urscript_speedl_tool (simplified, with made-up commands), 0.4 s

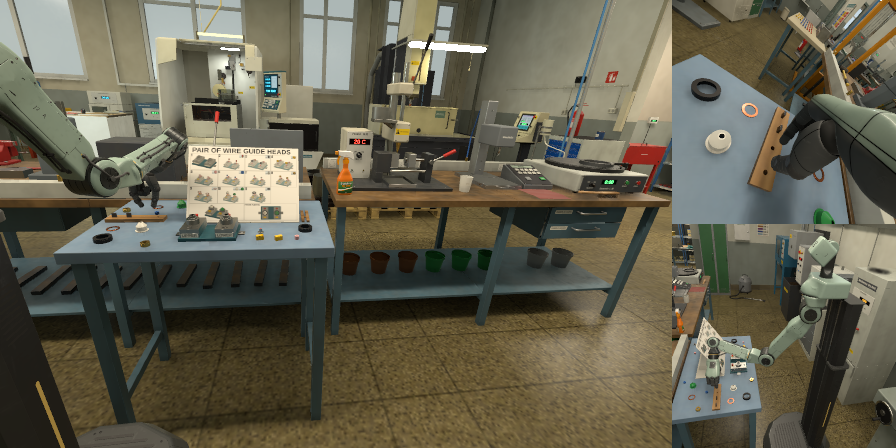R -680 389 1116, 0 100 1, -100 0 -4, 12, tips 19 34 149, 21 78 150, 8 53 89, -13 48 80. Base. Camera 1320, 2 37 93, 100 -5 0

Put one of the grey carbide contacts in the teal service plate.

speedl(in_tool([-0.003, 0.154, 0.018, 0.01, 0.02, -0.29]), a=5)
rq_move(229)
set_thumb([0.000, 0.000, 0.000])
set_index([0.000, 0.000, 0.000])
set_middle([0.000, 0.000, 0.000])
set_ring([0.000, 0.000, 0.000])
set_base([0.000, 0.000, 0.000])
